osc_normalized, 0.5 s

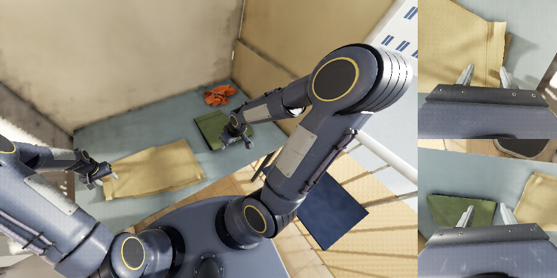R 386 -230 932, 17 6 -98, -35 94 -1, 60. L 432 371 817, 0 0 -100, -17 99 0, 60. Base. Camera 41 -22 1541, 54 -17 -83, -31 -95 0

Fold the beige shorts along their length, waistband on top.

[0.000, 0.000, 0.000, 0.000, 0.000, 0.000, -0.08, 0.043, 0.004, -0.091, 0.000, 0.000, 0.000, -0.09, 0.000, 0.000, 0.000]
